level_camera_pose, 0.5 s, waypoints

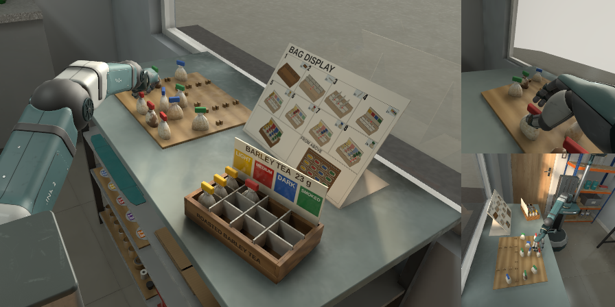R -259 559 1127, -32 84 45, 55 -22 81, 28, tips 15 26 124, 21 69 125, 4 70 125. Base. Camera 642, 3 57 82, 100 -5 0
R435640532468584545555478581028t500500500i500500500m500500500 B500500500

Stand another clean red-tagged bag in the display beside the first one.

R435640532468584545555478580016t500506500i500493500m500492500
